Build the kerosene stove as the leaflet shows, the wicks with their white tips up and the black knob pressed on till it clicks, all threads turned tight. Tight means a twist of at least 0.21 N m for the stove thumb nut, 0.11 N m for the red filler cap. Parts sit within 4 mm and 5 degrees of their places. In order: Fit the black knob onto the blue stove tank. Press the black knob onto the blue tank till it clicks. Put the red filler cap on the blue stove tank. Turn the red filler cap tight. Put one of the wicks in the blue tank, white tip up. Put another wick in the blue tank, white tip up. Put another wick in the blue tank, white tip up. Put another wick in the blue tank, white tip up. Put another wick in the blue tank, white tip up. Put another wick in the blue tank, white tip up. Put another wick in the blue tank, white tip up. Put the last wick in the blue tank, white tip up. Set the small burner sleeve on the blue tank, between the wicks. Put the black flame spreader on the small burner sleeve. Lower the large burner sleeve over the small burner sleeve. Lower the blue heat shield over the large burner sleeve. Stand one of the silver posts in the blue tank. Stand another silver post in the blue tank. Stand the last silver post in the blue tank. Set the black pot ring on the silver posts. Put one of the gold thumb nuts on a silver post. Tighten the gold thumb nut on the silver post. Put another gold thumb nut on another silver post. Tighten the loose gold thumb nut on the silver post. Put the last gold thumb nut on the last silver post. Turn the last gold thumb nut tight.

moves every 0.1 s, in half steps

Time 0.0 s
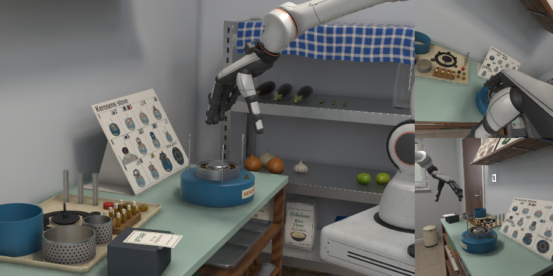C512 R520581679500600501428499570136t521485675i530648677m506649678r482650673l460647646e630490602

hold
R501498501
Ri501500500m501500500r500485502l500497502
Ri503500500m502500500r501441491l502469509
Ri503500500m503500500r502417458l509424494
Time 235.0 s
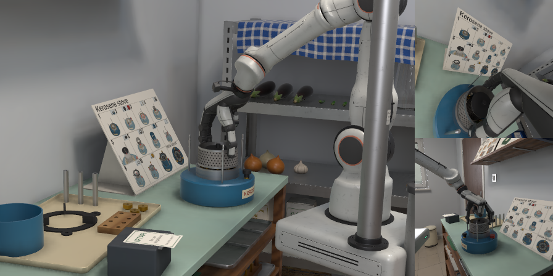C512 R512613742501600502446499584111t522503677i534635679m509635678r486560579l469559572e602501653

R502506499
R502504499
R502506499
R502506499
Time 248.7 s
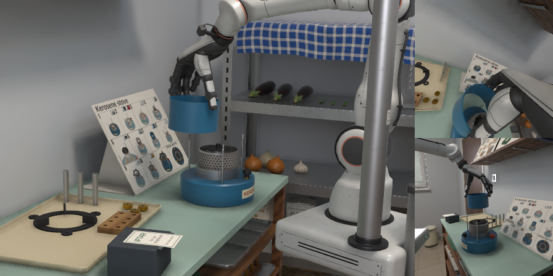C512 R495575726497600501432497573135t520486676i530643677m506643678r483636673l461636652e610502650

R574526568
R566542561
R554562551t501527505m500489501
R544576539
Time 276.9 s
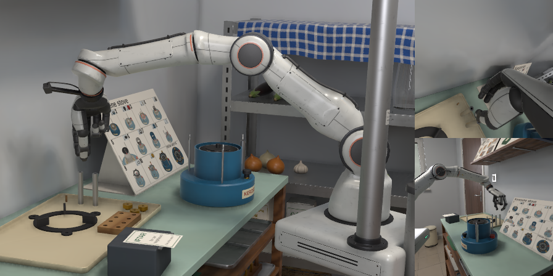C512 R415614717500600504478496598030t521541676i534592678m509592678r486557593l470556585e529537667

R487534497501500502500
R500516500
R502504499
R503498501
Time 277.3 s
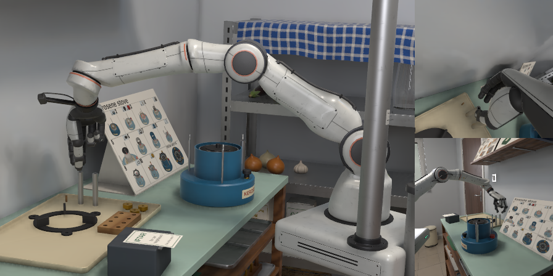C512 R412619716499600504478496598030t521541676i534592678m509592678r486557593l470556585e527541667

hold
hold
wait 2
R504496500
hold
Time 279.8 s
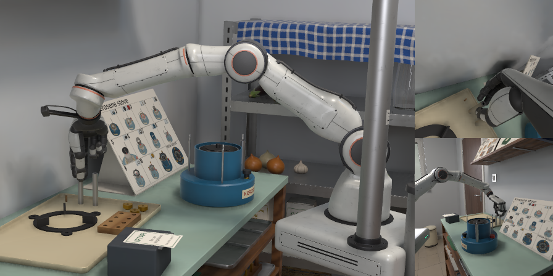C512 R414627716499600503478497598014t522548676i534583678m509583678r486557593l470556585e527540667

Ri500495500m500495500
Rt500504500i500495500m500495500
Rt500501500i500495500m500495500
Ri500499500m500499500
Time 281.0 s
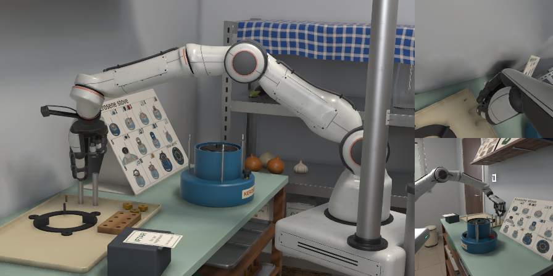C512 R414627716499600503478497598003t521553676i534577678m508577677r486557585l470557577e527540667

R503494501
R503480501r499501497l500501497
R504464500
R513452505500502500500
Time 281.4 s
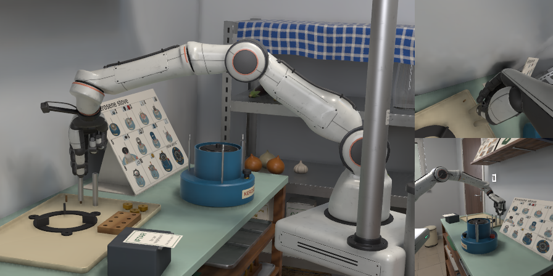C512 R414624716499600503478497598003t521553676i534577678m508577678r486558581l469559574e528539667

R527448513498502501500r500502498l500501498
R552448528495504503500
R572450538493504504500
R584452543491506504500r500502499
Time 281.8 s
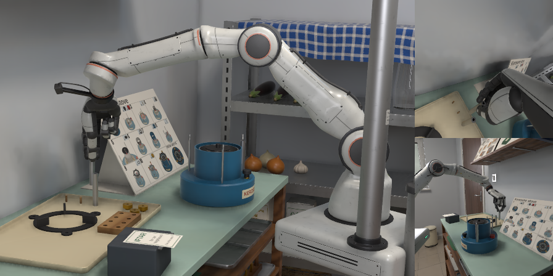C512 R424613721497600500481499598003t521553676i534577678m508577678r486560580l469560572e537528669

R589454545491508504500
R590456547490508503500
R588456546490506503500
R588456548491508504500
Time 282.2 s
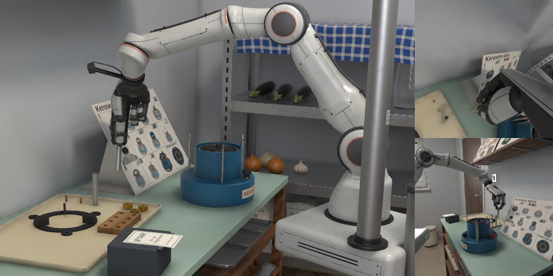C512 R442604731493600493486506599003t521553676i534577678m508577678r486561579l469560572e553516671

R589456545491508504500
R589456545491508504500
R589454545491508504500
R589456545490508503500
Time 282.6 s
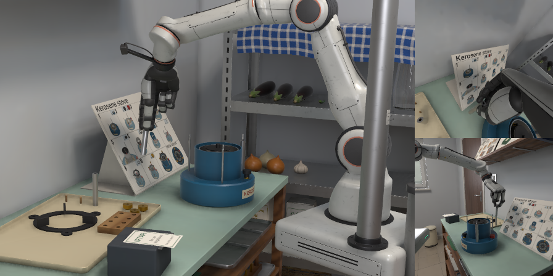C512 R461594741487598487491512599003t521553676i534577678m508577678r486561579l469560572e569508671

R589456545490508503500
R588458546491508504500
R588456546491508504500
R588456546493508504500
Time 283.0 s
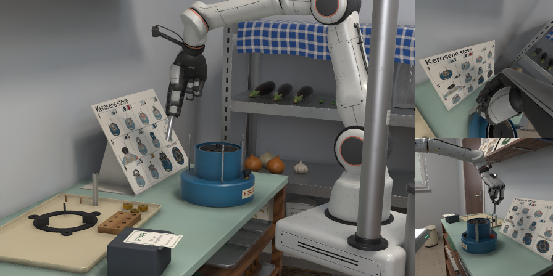C512 R480585751482597481497519598003t521553676i534577678m508577678r486561579l469560572e581504669

R583460541495508503500
R573472535495506503500
R559484529496504502500
R538500519498502501500
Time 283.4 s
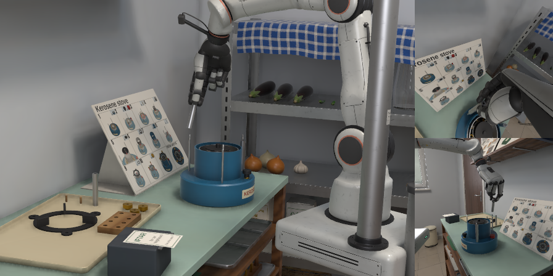C512 R496579759478595478501523597003t521553676i534577678m508577678r486561579l469560572e588503667

R521514510
R508512503499502498500
hold
hold
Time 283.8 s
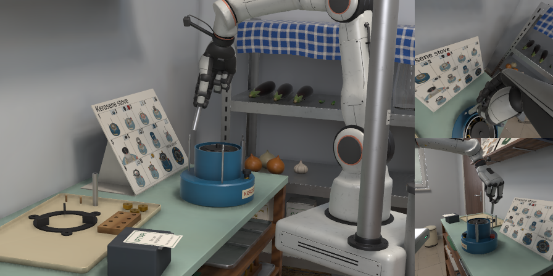C512 R499581760478595477502524597003t521553676i534577678m508577678r486561579l469560572e589503667

hold
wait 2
R500500500
hold
hold
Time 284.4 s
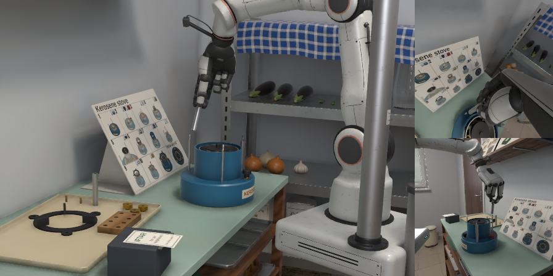C512 R498581760478595477502524597003t521553676i534577678m508577678r486561579l469560572e588503668

hold
R501500497
R497502495501500502500
R495504494
R493504495
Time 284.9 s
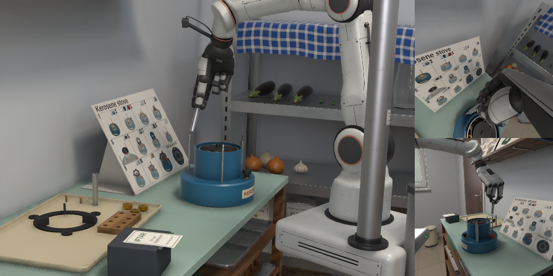C512 R497582759478595478501523597003t521553676i534577678m508577678r486561579l469560572e588503667

R495504494
R497504495
R498504496
R498506496
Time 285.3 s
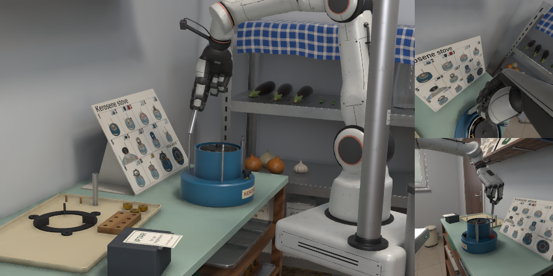C512 R496583758478595478501523597003t521553676i534577678m508577678r486561579l469560572e588503667

hold
R500502496502500499500
R496500493504500496500
R495500489508500494500
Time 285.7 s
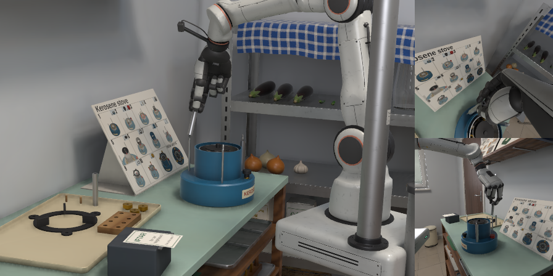C512 R495584757480596480502521598003t521553676i534577678m508577678r486561579l469560572e588503667

R495498489510500493500
R494498487509500491500
R492498488511500490500
R492498488513500489500
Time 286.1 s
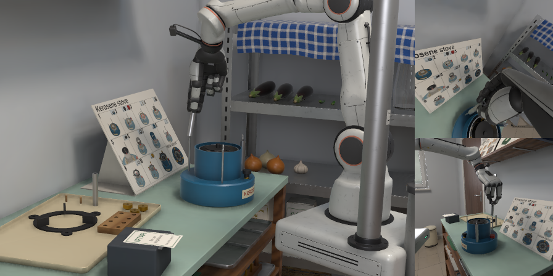C512 R493584755486598488503513599003t521553676i534577678m508577678r486561579l469560572e587503666

R494500487511500490500
R492500488511500490500t503519493i497488495
R493502490511500490500
R492502488511500490500
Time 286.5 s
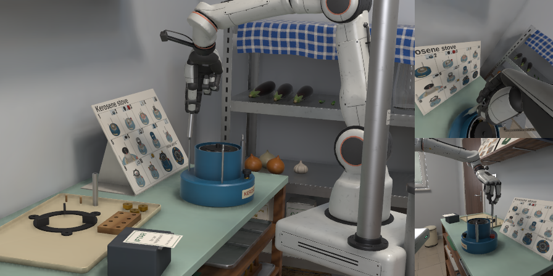C512 R492585754494600497504504600003t522553676i534577678m508577677r486561579l469560572e585503665

R495504489511500490500t502516494i498490496m500492496
R495504489509500491500t502514496i498491497m500494497
R496504491508500494500t502516495m500493497
R497504495504500496500t502513496i498492497m500494497
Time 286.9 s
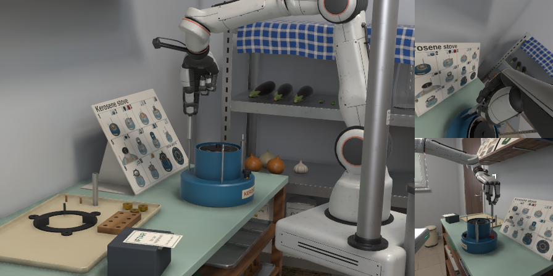C512 R490586752500600504504496600003t522552676i534577678m509577678r486561579l469560572e583503665

R501508497t502515495
R503510501500500500500
R502498499
R502498499t502517494i497491496m499492496
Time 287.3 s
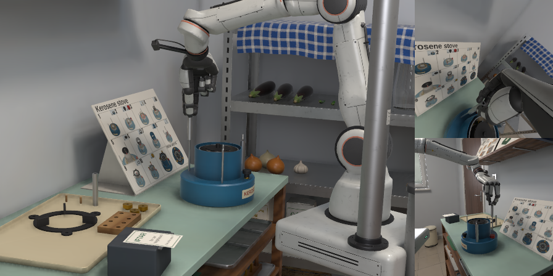C512 R490586752500600504504496600003t522552676i534577678m509577677r486561579l469560572e583504665

Ri497490496
hold
Rm500492497
hold
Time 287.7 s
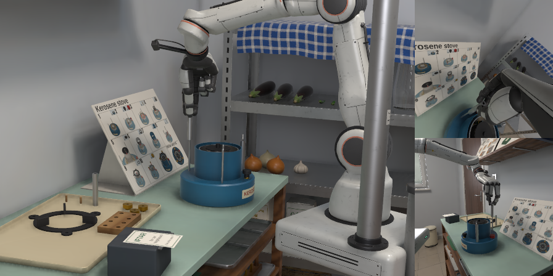C512 R490586752500600504504496600003t522553676i533577678m509577678r486561579l469560572e583504665

hold
hold
R501500502
hold
R499502498
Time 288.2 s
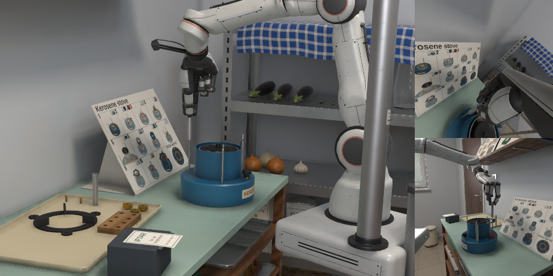C512 R490586752500600504504496600003t522553676i533577678m509577678r486561579l469560572e582504666

R502502495t503519494i498489496m499491496
Rt503520493m499490495
R505496497
R506496499
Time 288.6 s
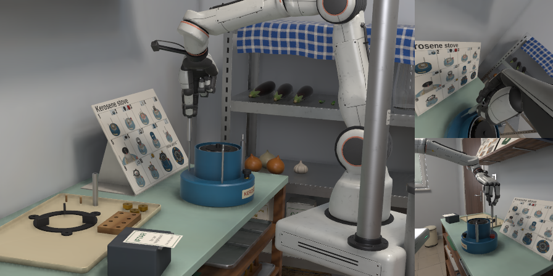C512 R490587751500600504504496600003t522553676i534577678m509577678r486561579l469560572e583504665

R505498502
R504498504
hold
R502498504
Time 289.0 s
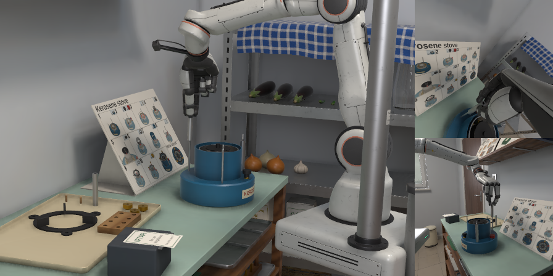C512 R491587752500600504504496600003t522553676i534577678m509577678r486561579l469560572e583504665

R499498503
R497498499
hold
R503502496
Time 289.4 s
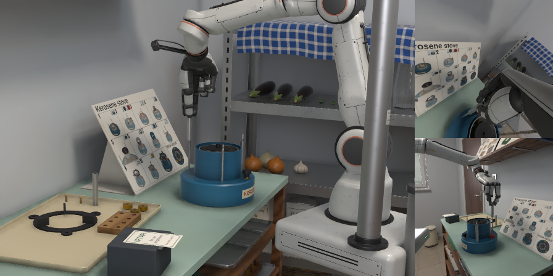C512 R490587752500600504504496600003t522553676i534577678m509577678r486561579l469560572e582504666

R505502497
hold
hold
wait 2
R504504498
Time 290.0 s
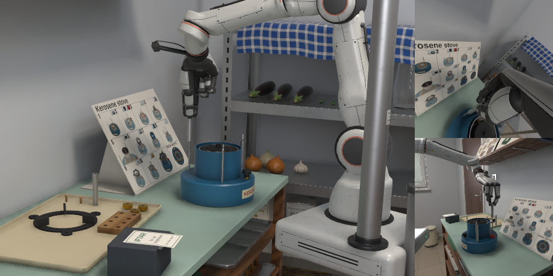C512 R490587752500600504504496600003t522553676i534577678m509577678r486561579l469560572e583504665

R504506498
R504504498
hold
hold
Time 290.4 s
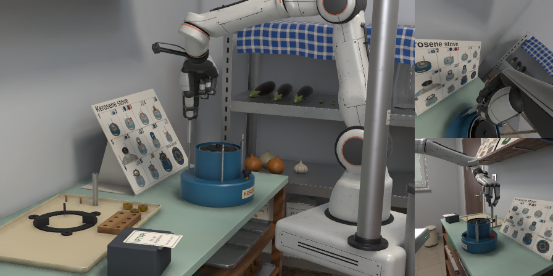C512 R491588752500600504504496600003t522553676i534577678m509577678r486561579l469560572e583504665

R503500501
R503512501
R502524499
R502538499
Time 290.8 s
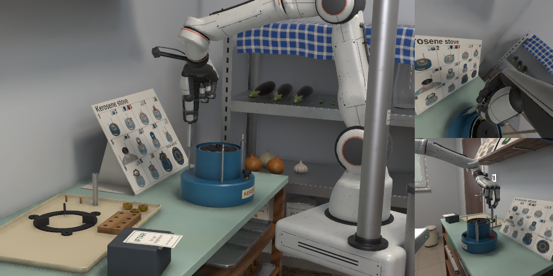C512 R490592752500600504504496600003t522553676i534577678m509577678r486561579l469560572e582504666

R502548499
R503556501
R503556501
R504550500
